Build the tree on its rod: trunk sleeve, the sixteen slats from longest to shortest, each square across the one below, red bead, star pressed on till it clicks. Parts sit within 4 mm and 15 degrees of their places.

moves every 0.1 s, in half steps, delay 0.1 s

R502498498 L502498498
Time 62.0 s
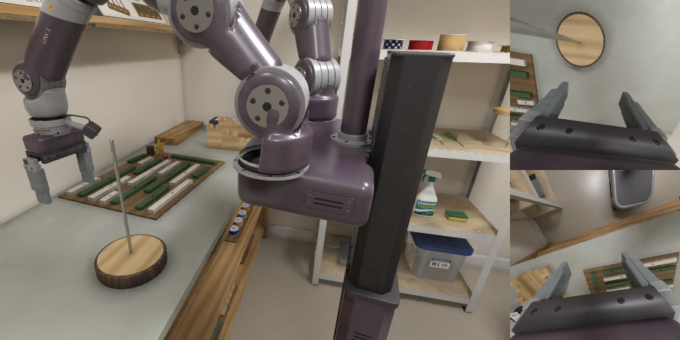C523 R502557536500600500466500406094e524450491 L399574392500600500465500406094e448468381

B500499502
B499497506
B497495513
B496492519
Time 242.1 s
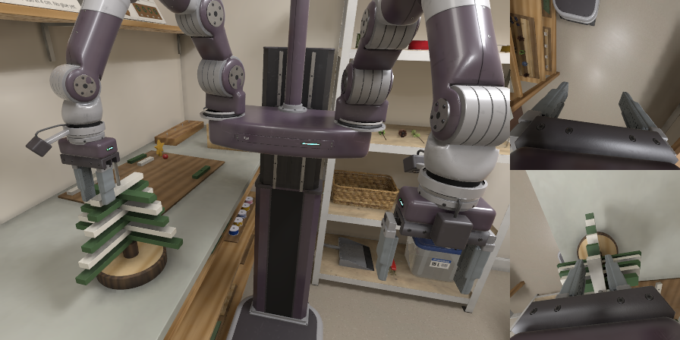C523 R420574385500600500403500524038e445462420 L560574331500600500598500479094e564468381

R429456512
R411474534
R406494554502502502500
R416514571502502504500
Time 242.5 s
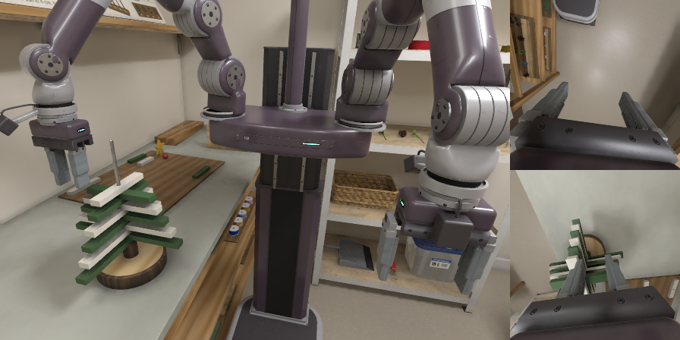C523 R405567388500600499403500525038e441461424 L560574330500600500598500479094e564468381

R427526581
R437536586500502504500
R441540587503502506500
R443542589503502506500
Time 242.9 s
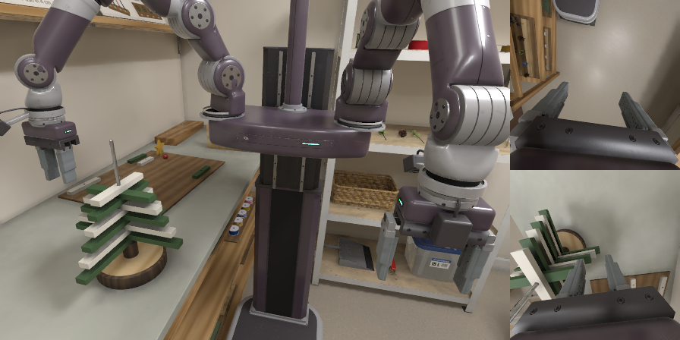C523 R390573404499600500404499527038e431464430 L560574331500600500598500479094e564468381

R446544591
R448546591503502506500
R446546591
R445544589503500506500
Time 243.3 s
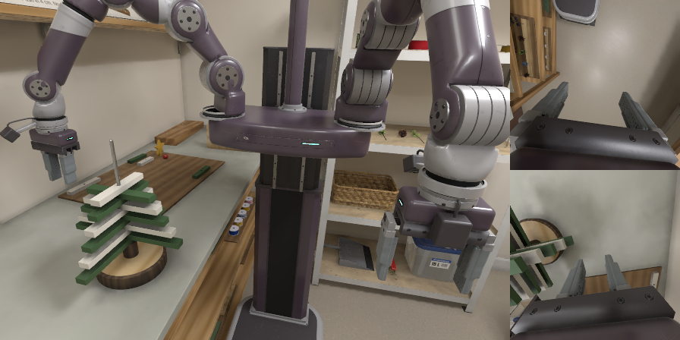C523 R378583422496600501404496528038e422470438 L560574331500600500598500479094e564468381

R446544591503500506500
R448544591503502506500
R448544591
R447544589501502506500
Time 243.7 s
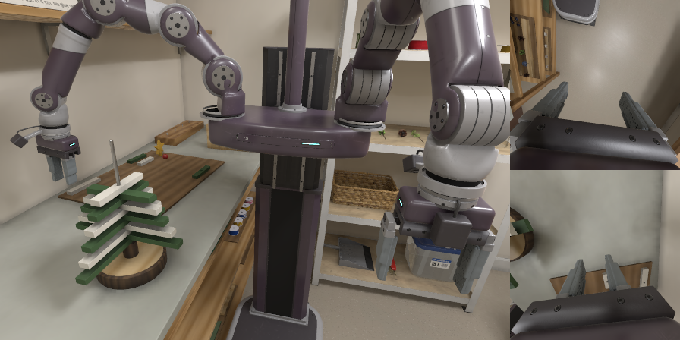C523 R366592441494600502404494528038e413478447 L560574331500600500598500479094e564468381

R447544589
R447544589503502506500
R447544589
R447544589503502506500
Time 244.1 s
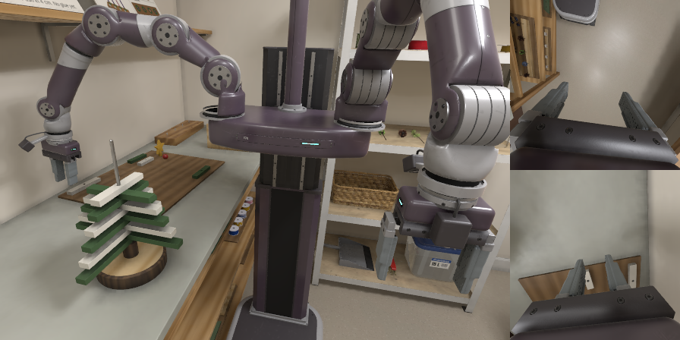C523 R354602458492600502405491530038e405490458 L560574331500600500598500479094e564468381

R447544589
R449540585503502506500
R452538578
R462534568
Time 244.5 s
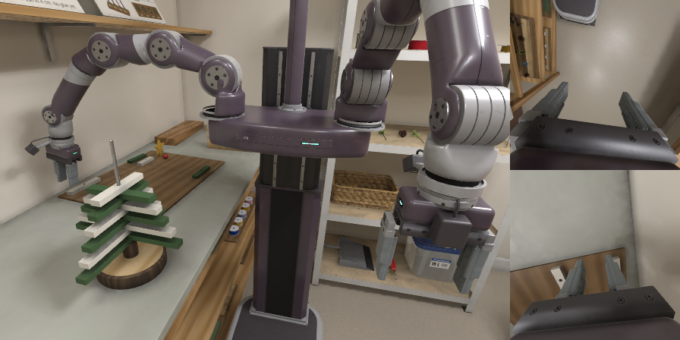C523 R343611476489599503405489531038e400504468 L560574331500600500598500479094e564468381

R467530559502500504500
R474522544
R481516534502500504500
R490510523
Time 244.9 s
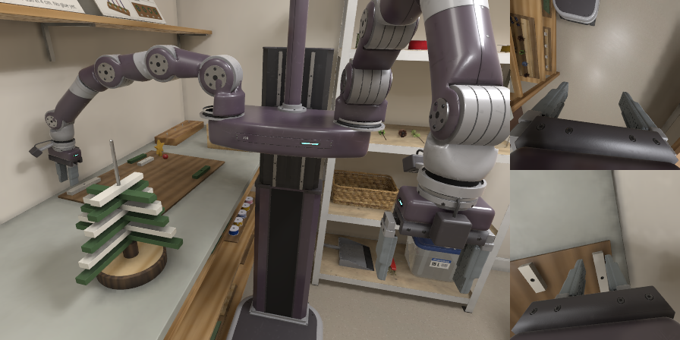C523 R336616487488599504406488531038e399518475 L560574331500600500598500479094e564468381

R495506514
hold
R500498502
hold
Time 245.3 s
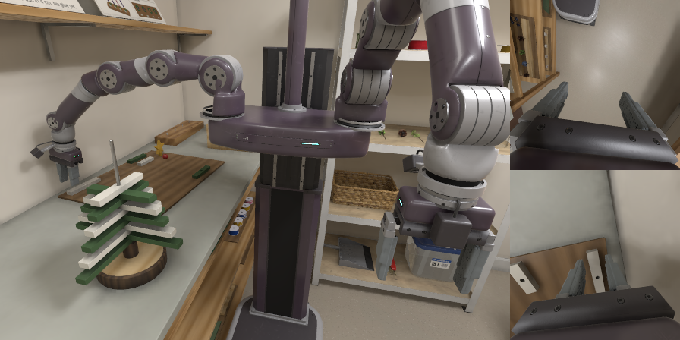C523 R334618489487599504406487531038e399523476 L560574331500600500598500479094e564468381

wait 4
R504498500
hold
hold
hold
R502512502
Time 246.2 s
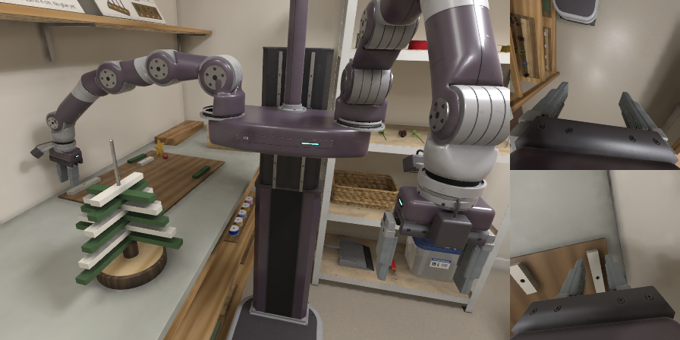C523 R335618489487599504406487531038e399522476 L560574331500600500598500479094e564468381

R504526500
R504538500
R502538500
R502530502
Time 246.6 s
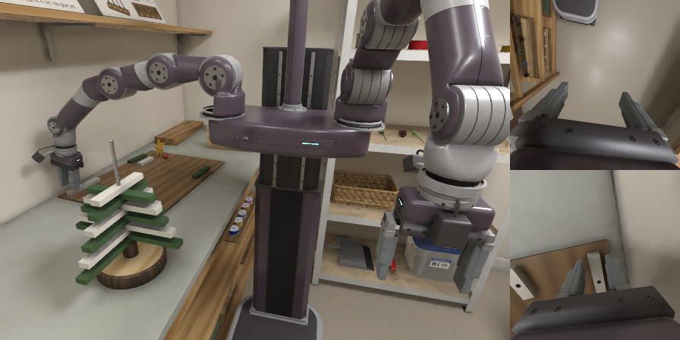C523 R335623489488599504406487531038e399528476 L560574331500600500598500479094e564468381

R502518502
R502506502
hold
hold
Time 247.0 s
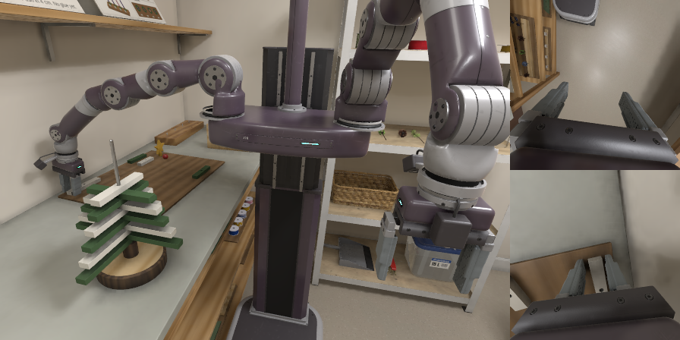C523 R335628489488599504406487531038e400534476 L560574331500600500598500479094e564468381

R502498502500500502462
hold
hold
hold
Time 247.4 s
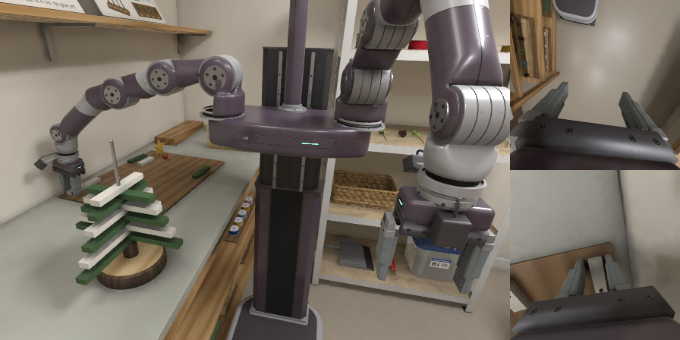C523 R335628489487599504406486531038e400533476 L560574331500600500598500479094e564468381

hold
hold
hold
R502498500
R502486500
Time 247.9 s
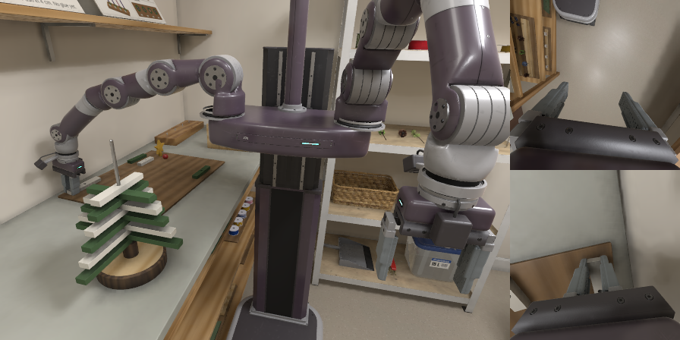C523 R335628489487599504406486531023e400533476 L560574331500600500598500479094e564468381

R502468500
R509442493498496500500
R527420482498488498500
R547414466500476496500
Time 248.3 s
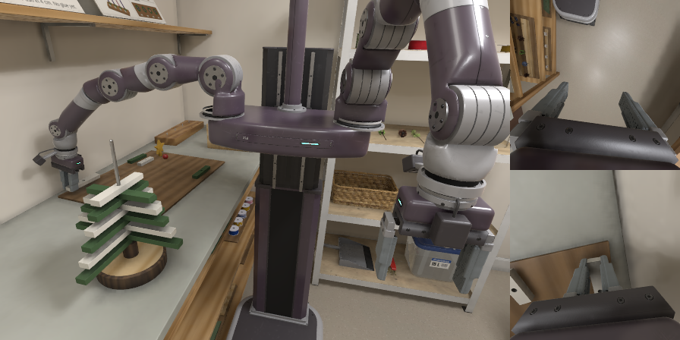C523 R335622488486599504406486530023e399525476 L559574331500600500598500479094e564468381

R564422450499468494500
R571432442499462494500
R573434440499460494500e522398472 Le498502500
R571436442499462494500
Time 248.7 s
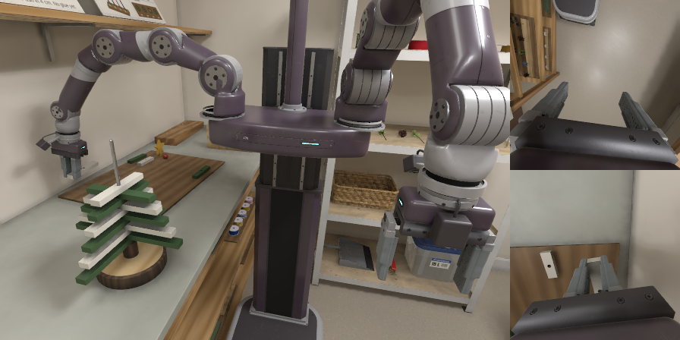C523 R346606479487599501401487509023e402499472 L560574331500600500598500479094e564468381

R571436442499462494500
R573438442499460494500
R573436442499460494500
R571436442499462494500
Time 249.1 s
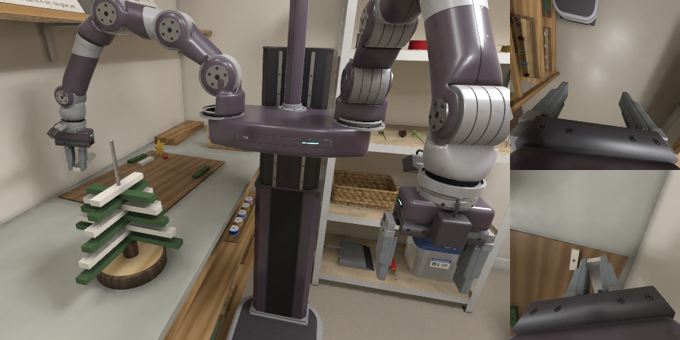C523 R361593467489599499402489481023e409480465 L560574331500600500598500479094e564469381

R571436442499462494500
R573436440499460494500
R571436442501460494500
R571434442501460494500
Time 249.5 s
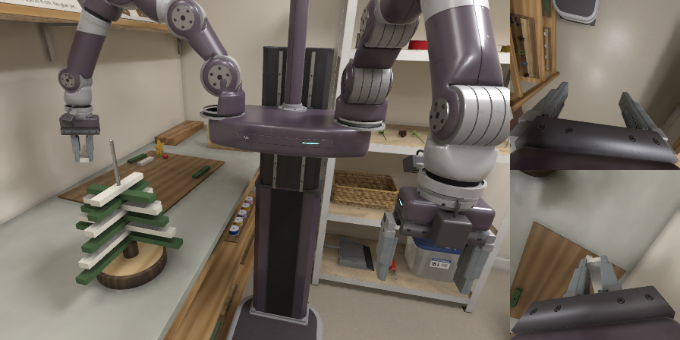C523 R375580455493600497411492455023e420466459 L560574331500600500598500479094e564469381

R571436442502462496500
R573436440500460496500
R573436442502460496500
R573434442501460494500
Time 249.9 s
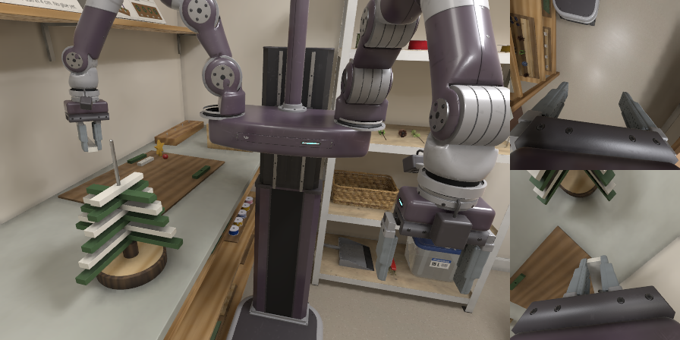C523 R390567442496600497427495432023e434455453 L560574331500600500598500479094e564468381

R571434442502460496500
R573436440502462496500
R575438437502462496500
R573442440502464496500
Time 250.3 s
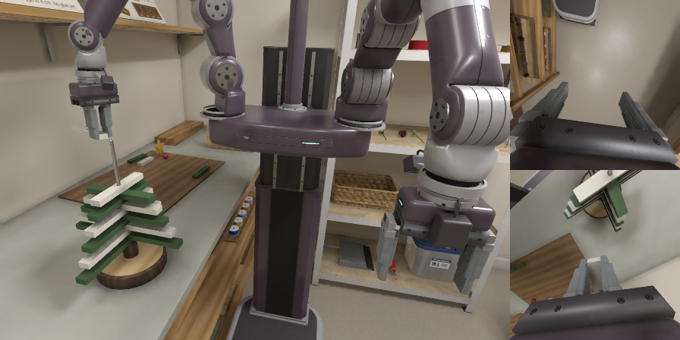C523 R405554430498600498448498414023e450446450 L560574331500600500598500479094e564468381

R571448442502468496500
R566458446500474496500
R558470453500480496500
R549478460500488496500
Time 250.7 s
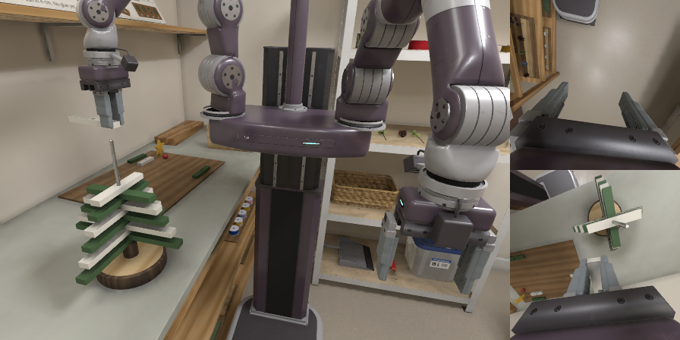C523 R419544418499600500469500405023e462442450 L560574331500600500598500479094e564468381

R537486469500492498500
R526492478
R517496487
R509498493
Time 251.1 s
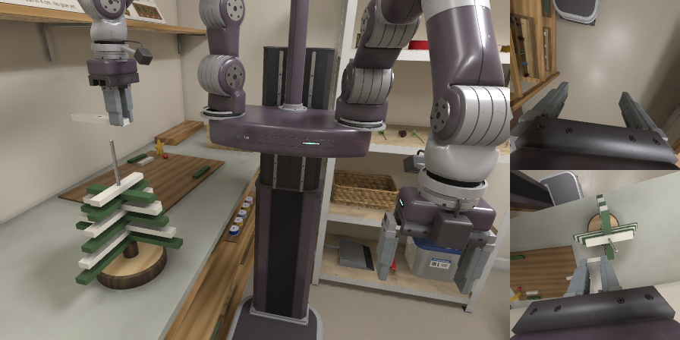C523 R427541411500600500475500403023e466441450 L560574330500600500598500479094e564468381

hold
hold
hold
R502498502
hold
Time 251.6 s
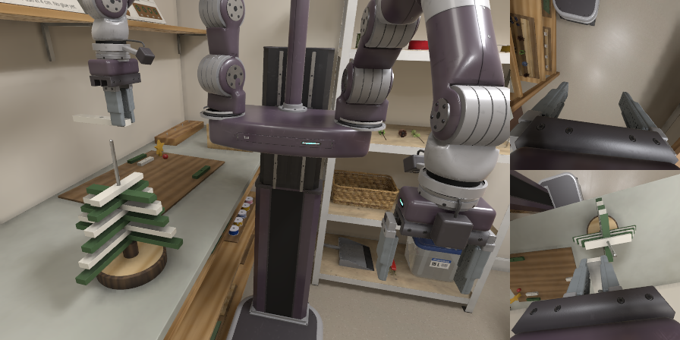C523 R428541410500600500475500403023e466441450 L560574331500600500598500479094e564468381

hold
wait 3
R498500504
hold
hold
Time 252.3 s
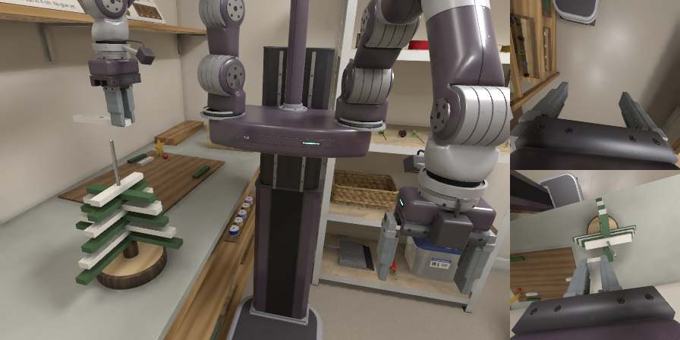C523 R428541410500600500475500403023e466441450 L560574331500600500598500479094e564468381

R500498502
hold
R502498500
R511500489498500500500
R520502476496500500500
R531504463494498501500
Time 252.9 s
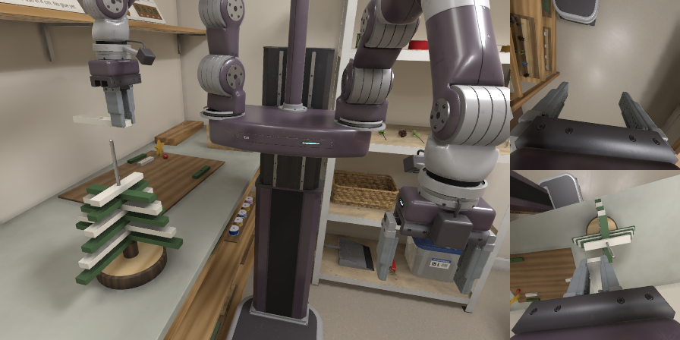C523 R429541408500600500475500403023e466441450 L560574331500600500598500479094e564468381

R536506453492500501500
R538508453492500503500
R533508461492500501500
R520508476
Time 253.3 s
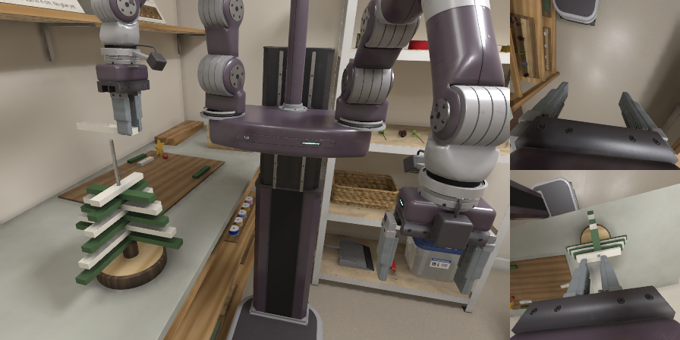C523 R436543399499600496476496403023e467442447 L560574330500600500598500479094e564468381

R509508489496500500500
hold
R500502502
hold
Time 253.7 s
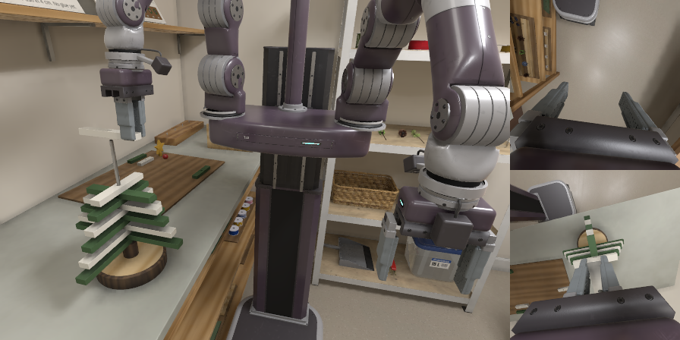C523 R438544397499600494476493403023e467442446 L560574331500600500598500479094e564468381

hold
R500504502
R500510502
R502514502
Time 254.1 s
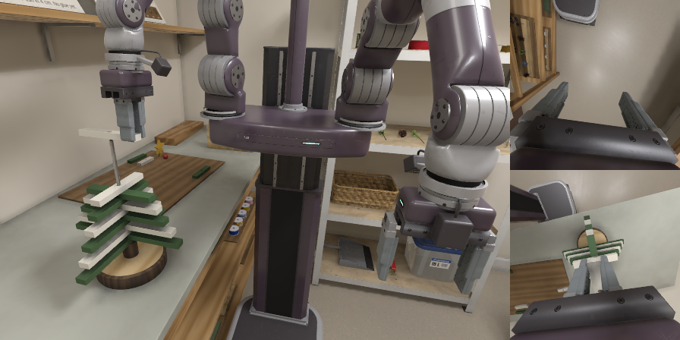C523 R438545397499600494476493403023e467442445 L560574331500600500598500479094e564468381

R502512502
hold
hold
hold
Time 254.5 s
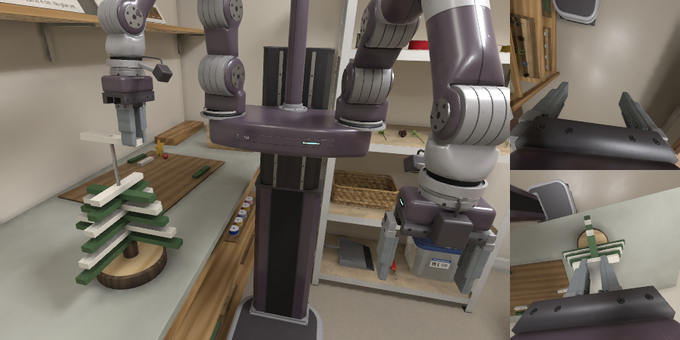C523 R438548397499600494475494403023e466443444 L560574331500600500598500479094e564468381

R500498502
R500502502
R500518502
R500540502
R500568502
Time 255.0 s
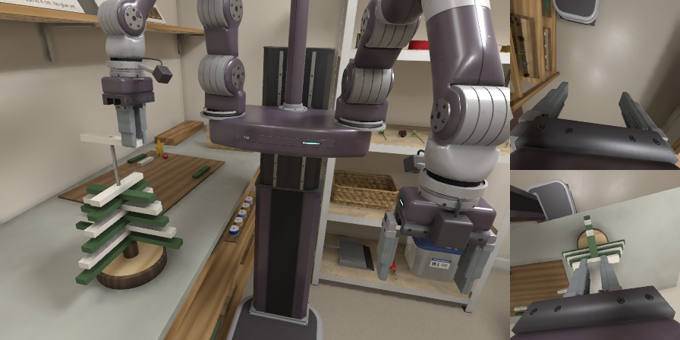C523 R438549397499600494475493403023e465444443 L560574331500600500598500479094e564468381

R500584500
R500586502
R500572502
R500548502
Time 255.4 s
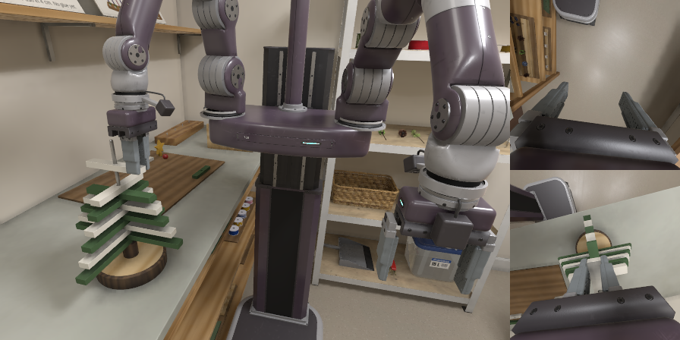C523 R438565397499600494475494403023e459450433 L560574330500600500598500479094e564468381

R500526502498500500521
R500508502
R502502502
hold
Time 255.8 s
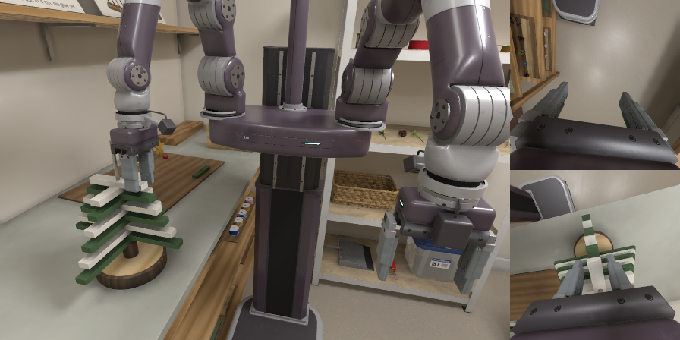C523 R438572397499600493475493403044e456453428 L560574330500600500598500479094e564468381

R502496502
R510480501506500497500
R520462504510502497500
R538450521510510497500
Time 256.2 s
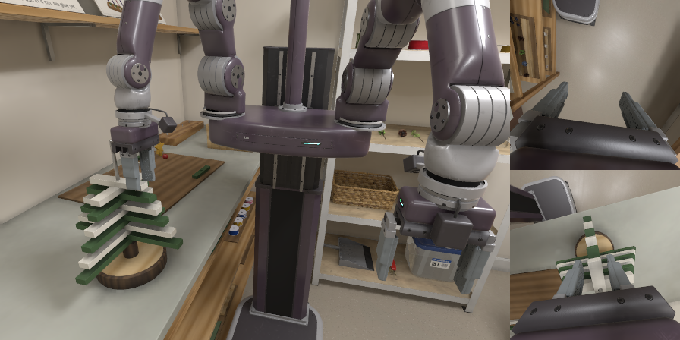C523 R439570397500600496475496403044e457453429 L560574331500600500598500479094e564468381

R546452540506522497500
R511476561504532498500
R466502573502536500500
R432522576502536500500
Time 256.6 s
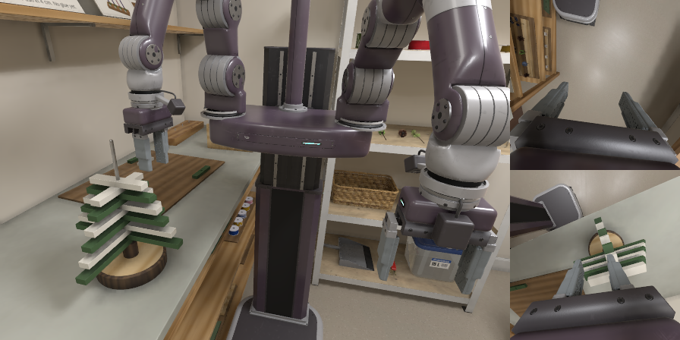C523 R444563406500600499459499409044e463447437 L560574331500600500598500479094e564468381

R418530573502536500500
R412534574502536500500
R412534572502534502500
R414534576502532502500
